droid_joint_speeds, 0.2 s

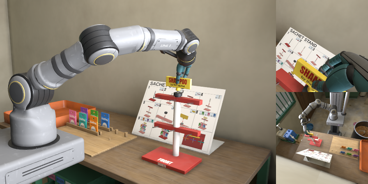R joints 79 57 76 71 -17 54 -26, 554 -216 326, 10 37 -92, 98 10 15, 7, tips 13 30 104, 18 50 105, 4 48 106. Torso joints 590. Base. Camera -361 -738 481, 77 61 -19, 62 -78 1

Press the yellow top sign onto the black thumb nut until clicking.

[-0.01, 0.01, -0.01, 0.01, 0.00, -0.02, 0.00, 1.00, 0.000, 0.000, 0.000, 0.000, 0.000, 0.000, 0.000, 0.000, 0.000, 0.000, 0.000, 0.000, 0.00]
